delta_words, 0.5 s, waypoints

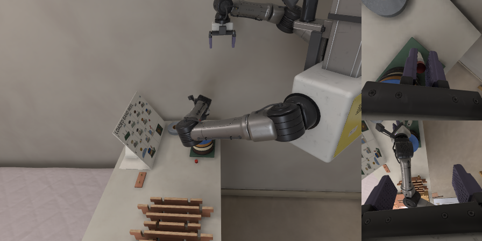R 150 413 1151, -5 100 -4, 99 5 -10, 94. L 5 848 1172, -19 88 45, 92 0 38, 17. Base. Camera 987, -7 59 81, 99 12 0

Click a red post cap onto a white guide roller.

L left 1 down 8 near 2 close 10 B500500500
